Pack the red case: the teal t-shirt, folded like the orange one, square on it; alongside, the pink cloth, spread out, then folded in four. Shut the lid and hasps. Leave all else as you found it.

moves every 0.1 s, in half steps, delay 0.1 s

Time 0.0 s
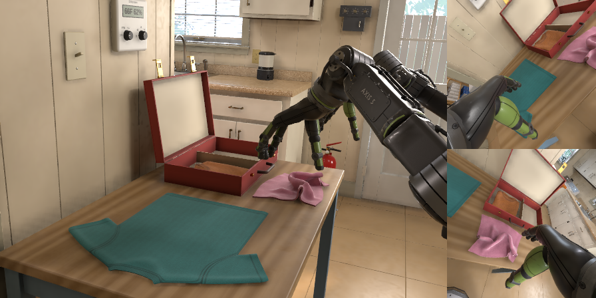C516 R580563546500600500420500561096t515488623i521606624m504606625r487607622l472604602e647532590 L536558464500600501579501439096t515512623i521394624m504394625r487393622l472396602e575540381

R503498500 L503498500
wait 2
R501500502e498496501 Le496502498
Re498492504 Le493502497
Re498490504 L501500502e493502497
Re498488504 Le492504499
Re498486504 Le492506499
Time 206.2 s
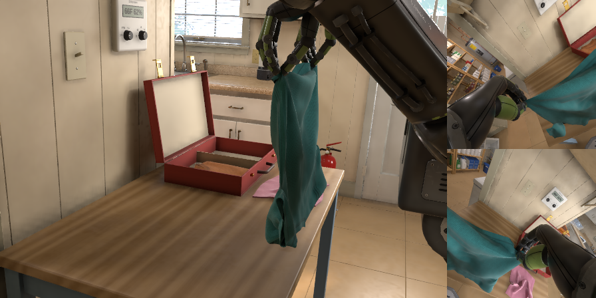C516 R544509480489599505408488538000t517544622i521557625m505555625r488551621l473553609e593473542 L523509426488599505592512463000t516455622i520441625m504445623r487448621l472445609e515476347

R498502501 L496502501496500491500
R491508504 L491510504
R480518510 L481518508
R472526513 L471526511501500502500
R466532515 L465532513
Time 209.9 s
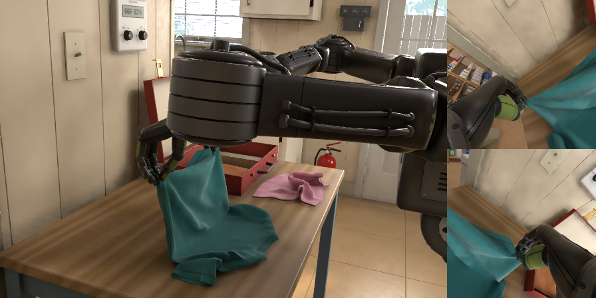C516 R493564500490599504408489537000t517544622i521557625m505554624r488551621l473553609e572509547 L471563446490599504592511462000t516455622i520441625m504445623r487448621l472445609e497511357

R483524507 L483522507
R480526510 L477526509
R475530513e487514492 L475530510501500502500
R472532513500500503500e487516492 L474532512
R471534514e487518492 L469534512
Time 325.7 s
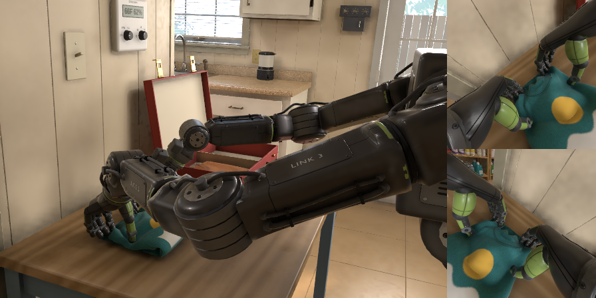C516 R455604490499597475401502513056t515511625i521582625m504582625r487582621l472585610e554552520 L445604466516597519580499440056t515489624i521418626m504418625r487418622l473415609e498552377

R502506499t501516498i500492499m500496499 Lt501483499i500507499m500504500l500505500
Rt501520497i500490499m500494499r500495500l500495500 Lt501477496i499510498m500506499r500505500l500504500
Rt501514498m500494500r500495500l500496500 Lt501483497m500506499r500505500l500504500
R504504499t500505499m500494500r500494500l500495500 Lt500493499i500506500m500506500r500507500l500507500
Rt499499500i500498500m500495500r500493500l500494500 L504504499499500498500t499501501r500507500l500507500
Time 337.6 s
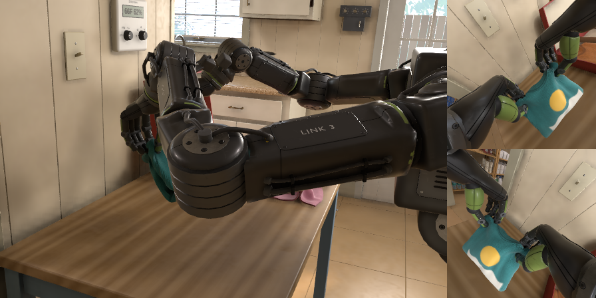C516 R475555494492598482400493505007t517540622i521562625m504562624r487558622l473559609e563534544 L465555469508598519574507433006t516461623i521440625m504440625r488445622l473443610e497534371

B503450500
B503445500
B502441499
B502438499
B503436499
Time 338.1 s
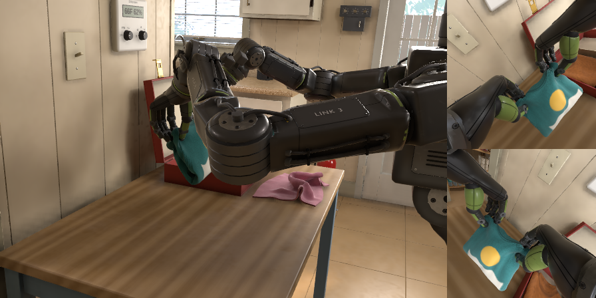C516 R485555522492598481400493505007t517540622i521562625m504562624r487558622l473559609e573534570 L475555497508598519574507433006t516461623i521440625m504440625r488445622l473443610e506534398

B503436499
B502437499
B502438499
B503441499
B503446499
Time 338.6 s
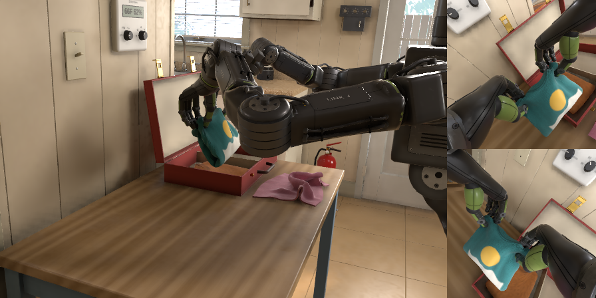C516 R498555556492598481400493505007t517540622i521562625m504562624r487558622l473559609e585534603 L487555531508598519574507433006t516461623i521440625m504440625r488445622l473443610e518534431

B502451499
B501457499
B501464500
B501471500
B501480500
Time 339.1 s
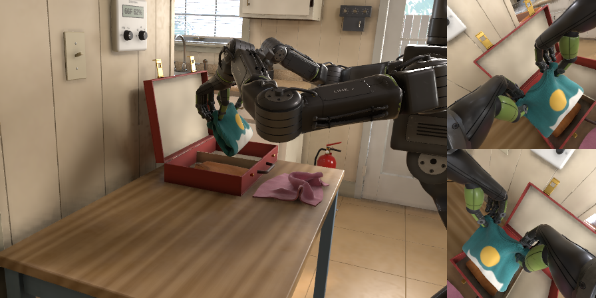C516 R506555579492598481400493506007t517540622i521562625m504562624r487558622l473559609e594534628 L496554554508598519574507433006t516461623i521440625m504440625r488445622l473443610e527534456

B501488500
hold
hold
hold
hold
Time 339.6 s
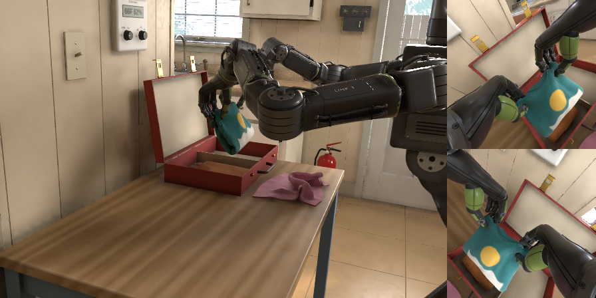C516 R507555582492598481400493506007t517540622i521562625m504562624r487558622l473559609e596534633 L497555558509598519574507433006t516461623i521440625m504440625r488445622l473443610e529534461

hold
hold
hold
hold
hold
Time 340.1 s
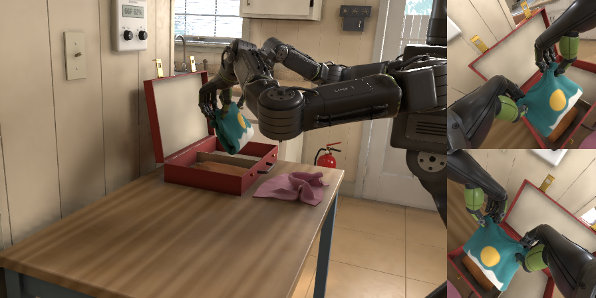C516 R507555583492598481400493506007t517540622i521562625m504562624r487558622l473559609e596534633 L497555558508598519574507433006t516461623i521440625m504440625r488445622l473443610e529534461

hold
hold
hold
R503506498 L503506498
R502514496 L504516495
R503522493501498502500 L503522493
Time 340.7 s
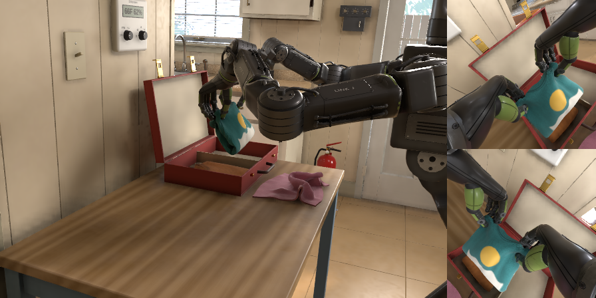C516 R507555583492598481400493506007t517540622i521562625m504562624r487558622l473559609e596534633 L497555558508598519574507433006t516461623i521440625m504440625r488445622l473443610e529534461

R503526493 L503526493500500503500
R504530495 L504530492
R505534494500498500500 L504534492
R504536492501498502500 L505538494501500502500
R503538493501498502500 L505540494
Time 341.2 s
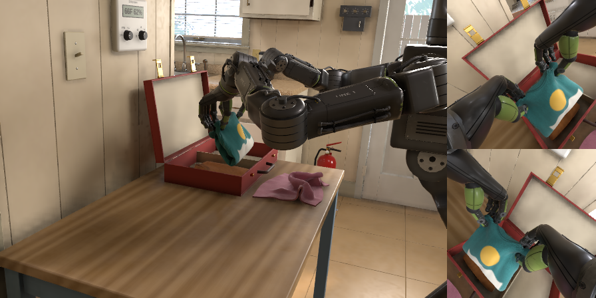C516 R507563581492598482400492504007t517540622i521562625m504562624r487558622l473559609e597539633 L497563556507598519574507433006t516461623i521440625m504440625r488445622l473443610e530539458

R504538495 L504540495500502503500
R505540496 L504538495
R505538496 L504536495
R503536498 L504536495
R502530496 L503532498
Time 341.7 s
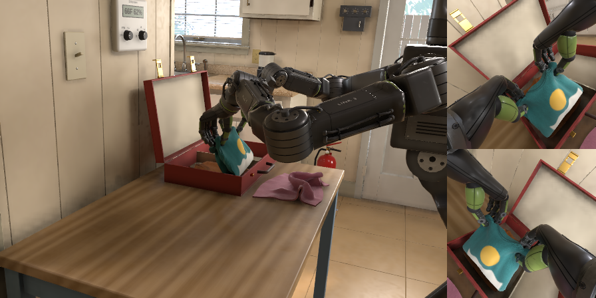C516 R508575580491598482400492503007t517540622i521562625m504562624r487558622l473559609e599545632 L498575555506598519573509432006t516461623i521440625m504440625r488445622l473443610e532544456

R503528498 L503530498
R504524499 L503524498
R504518499 L503518498
R503508500 L503508500
L503502500
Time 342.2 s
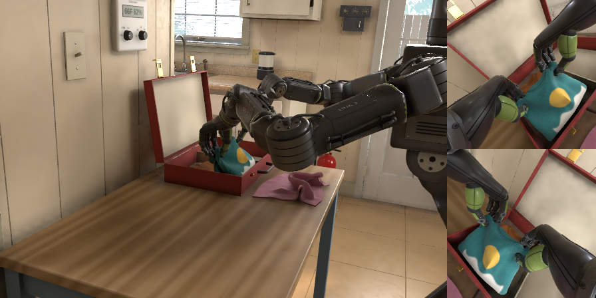C516 R508583579491598482400492503007t517540622i521562625m504562624r487558622l473559609e600549631 L498583554506598519573509432006t516461623i521440625m504440625r488445622l473443610e534548455

hold
R502498499
hold
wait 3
R500500503501498502500 L498500501
R496504505 L495504504501500502500
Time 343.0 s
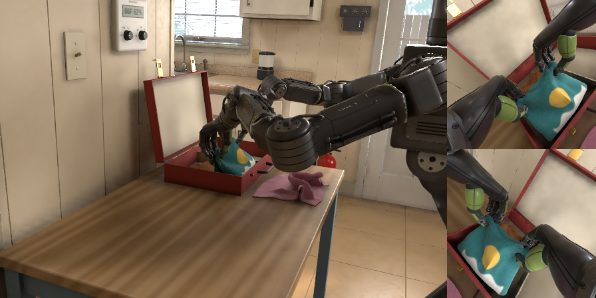C516 R508583579491598482400491503007t517540622i521562625m504562624r487558622l473559609e600549631 L498583554506598519573509432006t516461623i521440625m504440625r488445622l473443610e534548455

R492508506501500504500 L493508507502500503500
R491508504501500504500e499500498 L490510507501500504500
R490512507501500504500e499500498 L490510507501500504500
R490512510502500506500 L489510508504500505500
R490514510502498506500 L487514507504500505500
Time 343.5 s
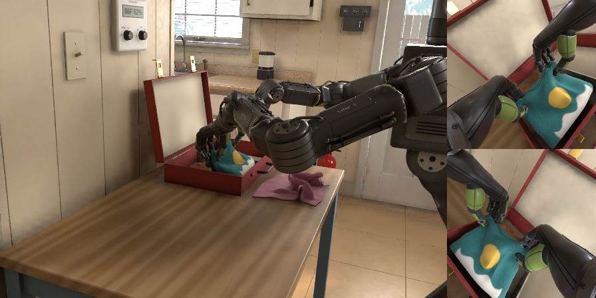C516 R505586581488598483401488503007t517540622i521562625m504562624r487558622l473559609e600549631 L495586556503598520573512432006t516461623i521440625m504440625r488445622l473443610e534549456

R487514509502498506500 L486514508504500505500
R487516507502500506500 L487516507502500506500
R489516508503500508500 L487516507503500508500
R489516508503498508500 L487516507503502508500e501504504
R490514507502498506500 L489514505503502508500
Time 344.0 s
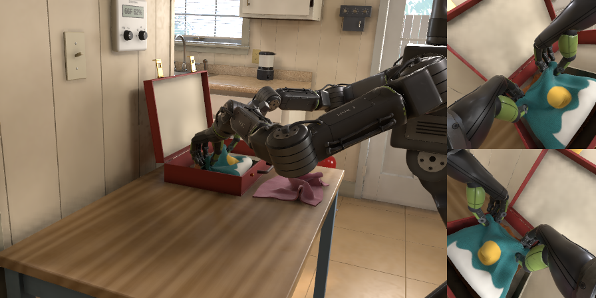C516 R501591584482597485402482501007t517540622i521562625m504562624r487558622l473559609e601552629 L490591559498597523572517433006t516461623i521440625m504440625r488445622l473443610e535552458

R492514506502498506500i500488496 L491512504502502506500
R494512505502498506500 L492512503502502506500
R494510505502500506500 L492510503
R495508504502500503500 L494510502502500503500
Rm500495498
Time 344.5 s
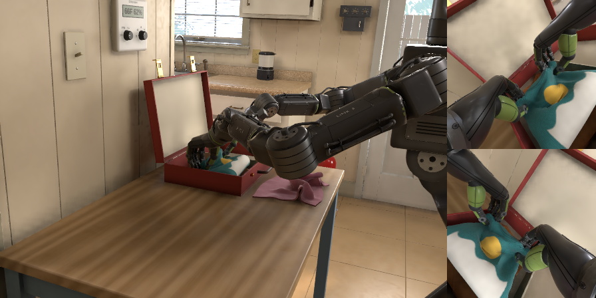C516 R498595585478597487403478500007t517541622i521562625m504562624r487558622l473559609e601554628 L487595560494597525570522432006t516461623i521440625m504440625r488445622l473443610e535554459

hold
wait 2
R507498500 L506498498
R512498499500500503500 L510498497498500501500
R510496497 L512496499
R509496499 L508496501
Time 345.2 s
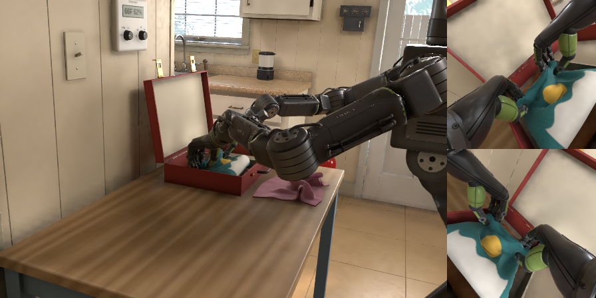C516 R498595585477596487403477499007t517541622i521562625m504562624r487558622l473559609e602555629 L488595560493597525570523432006t516461623i521440625m504440625r488445622l473443610e536554459

hold
L504498502
R502496499t500513495 Lt499496499i500504499r500499500l499499500
Ri499489497m500495499 L501496502t499504500i500500499m500499500r499494500l499494500
R502496499t499508497i499492497m500497499r500501500l500502500 L500496503t499508501i500498500m500497500r500492500l500492500
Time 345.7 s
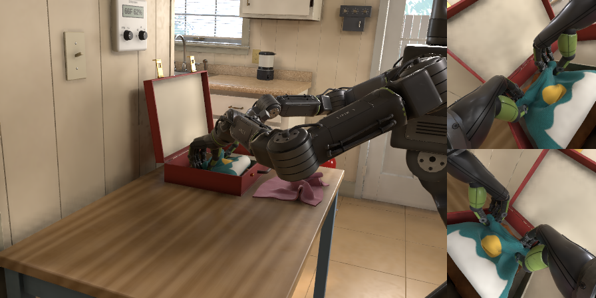C516 R499595585477596487403477499007t517541622i521562625m504562624r487558622l473559609e602555629 L489595560493597525569523432006t516461623i521440625m504440625r488445622l473443610e536555459

R499496498t498496501i500498499m500501500r500506500l500506500 L500496503t499510501i500495500m500494500r500491500l499491500
Rt498488502i500503500m500504500r500508500l500508500 L498496501t499510501i500494500r500493500l500493500
R500496500t498486502i500505500m500506500r500509500l500508500 L498496501t499510500i500494500m500495500r500494500l500494500
R500496500t498486501i500507500m500506500r500507500l500507500 L500496503t499509500m500496500r500495500
R497496500i500506500m500505500r500506500l500506500 L501496504t500510500i500495500m500494500r500494500l500495500
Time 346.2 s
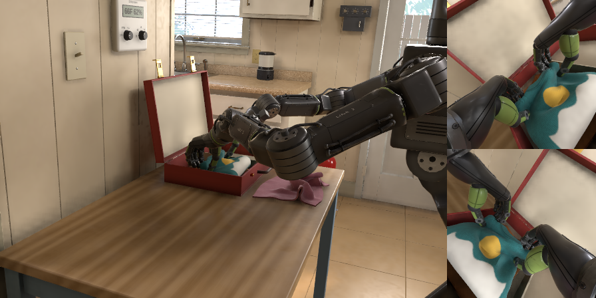C516 R499595585477596487403476499024t515528624i521567625m504567625r487567622l472568609e602555629 L488595561493597525569523432027t515475624i521432625m504433625r488433622l472430610e536554460

R496496498m500504500r500504500l500505500 L498496504t500508500r500496500
R496496498t500496500i500504500m500505500r500505500l500506500 L498496504t500508500i500495500m500495500r500495500l500494500
R497496500 L498496504
R496496501t501495500i500505500m500505500r500506500l500505500 L498496504t501506500i500495500m500495500r500495500l500495500
R494496499 L498496504
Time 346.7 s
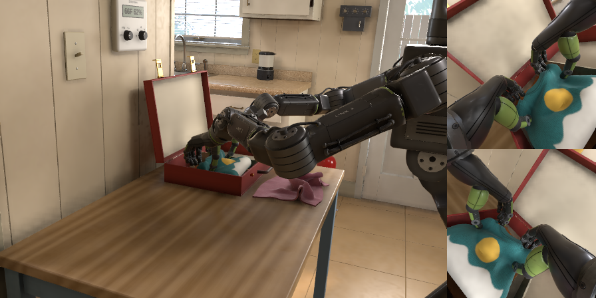C516 R497594585477596487403477499039t515520624i521574625m504574625r487574622l472577609e601555628 L487594562493597525569523432045t514486624i521426625m504426625r488426622l472423610e535554461

R496496498t500495500i500505500m500505500r500505500l500505500 L498496504t500502500i500495500m500495500r500495500l500495500
R497496500i500504500 L500496503t500499500
R498496501t500495500i500505500m500505500r500505500l500505500 L500494503t500501500i500495500m500495500r500495500l500495500
R500494500 Lt500501500
R500494500 L500494500r500497500
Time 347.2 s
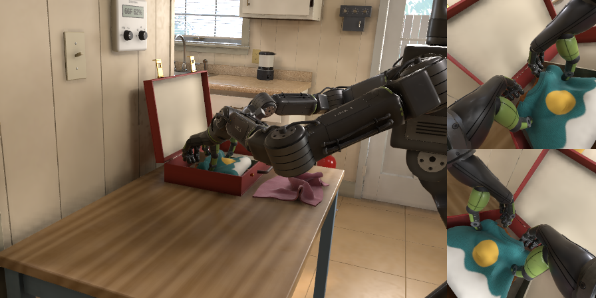C516 R496594585477596487403477499053t515513624i521581625m504581625r487581622l472584610e600554627 L486594563493597525569523432054t515488624i521419625m504419625r488419622l472416610e535554463

R502490499i500501500 L502488499
R503484500t500499500i500501500l500501500 L502482499i500499500
R503476500 L502476499
R503470500t500499500m500501500r500501500 L503472498m500499500l500499500
R506466501 L502468496
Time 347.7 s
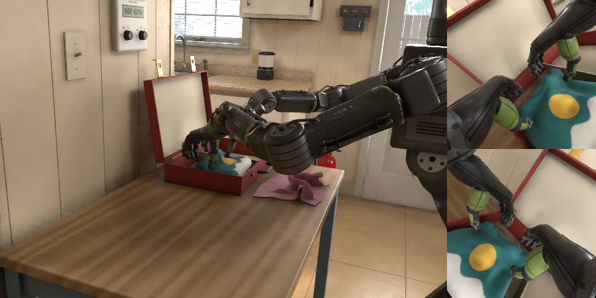C516 R495590585477596487403476499056t515511624i521582625m504582625r487583622l472586610e599553628 L485590563493597525569523432057t515489624i521417625m504418625r487417622l472415610e534552463

R507466503 L502466496
R507466503 L502466496
R505466504500500497500t500501500m500499500r500499500l500499500e493476507 L502466496499500498500i500501500m500501500r500501500l500501500
R507468507502500496500 L503468490496500498500
R511468512502502496500i500499500m500500501r500498500l500498500 L502468486494498499500t500499500m501500500l500502500
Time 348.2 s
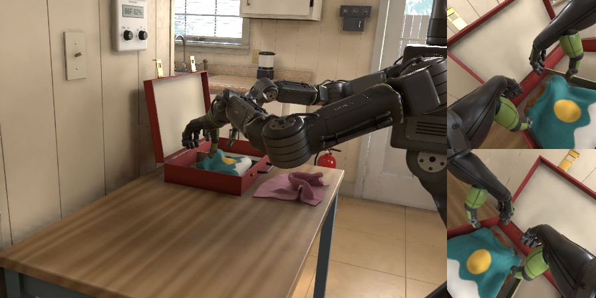C516 R496581586478597487403477499057t515511624i521583625m504583625r487583622l472585610e599548630 L486581562493597524570522431057t515489624i521418625m504417625r488417622l473415610e533549462

R516470518503502493500t500506500i500497500m500499500 L500468480493498497500t500494500i500503500m500501500r500501500
R518468524503502493500t500501500i500499500m501500500r500498500 L500466476493498497500t500499500i500501500m500500501r500502500l500502500
R521466529504502495500t500506500i500497500m500498500l500499500 L501468470493498497500t500494500i500503500m500502500e494472485
R523466532504502495500t500500501i500499500m500497500r500498500l500499500 L501468467493498497500t500500501i500501500m500503500r500502500l500502500
R525468534503502493500t500504500i500498500m500499500 L499466464494498499500t500496500i500502500m500501500
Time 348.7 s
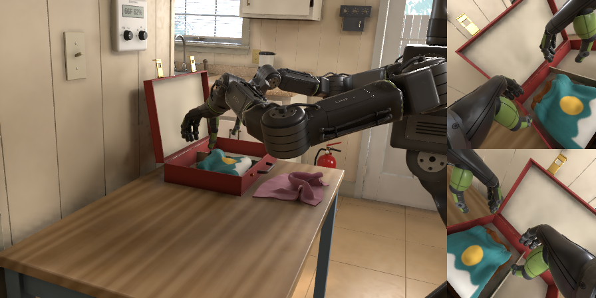C516 R501573593483598491402483501050t515516624i521580625m504581625r487581622l472583610e600543634 L485573555495598518571516432050t515485624i521420625m504419625r488419622l473417610e531543459

R525470531503500493500t500498500m500499500 L500470466494500499500t500501500i500500501m500501500
R517480520 L501480477496500498500t500501500i501500500
Li500499500m500501500
Rt500499500
Ri500501500
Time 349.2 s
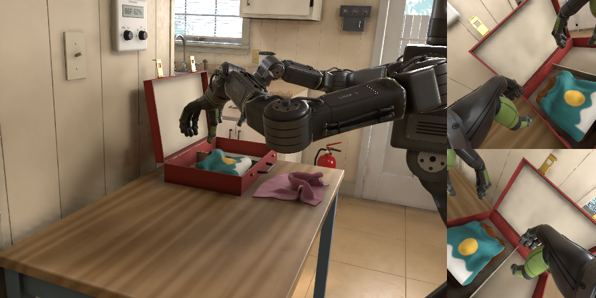C516 R505568598486599492401486501050t515514624i521579625m504580625r487580622l472582610e603539638 L485568549496599515572513432050t515485625i521421625m504420625r488420622l473419610e531539454

hold
hold
R496504495500500497500t500503500i500498500m500499500r500499500l500499500 L502506506497502500500t500499500i500501500m500501500r500501500
R486514491501500494500t501508499i500496500m500498500r500498500l500497500 L501516514495504496500m500501500r500503500l500502500
R478522486500498490500t500504500i500498500m500499500r500498500 L498524521491506494500t500493500i500503500m500502500
R477528485501498487500t500510499i500495500m500496500r500497500l500496500 L498528524488506494500t500496500i500504500m500504500r500503500l500502500
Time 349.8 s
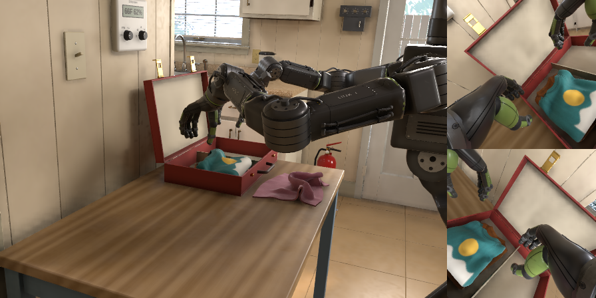C516 R503570597488599492401488500046t515517624i521578625m504579625r487579622l472581610e601539636 L485570551497599513571511430049t515485625i521421626m504421625r488421622l473419610e531539457

R475530483501498487500t500501500i500499500m500499500 L500532527488506494500t500494499m500502500r500502500l500502500
R474530482501498487500t500507499i500495500m500497500r500496500l500497500 L499532530488508494500t500499500i500504500m500504500r500503500l500502500
R474530482501498487500t500499500i500499500m500499500 L501532529488508494500t500494499m500501499l500503500
R475530483500498490500t500505499i500496499m500498499r500497500l500498500 L500528527490508493500t500500501i500503500m500503500r500503500
R479524485501498492500t500499501i500499500m500499500 L499524523491506494500t500495499i500503499l500503500
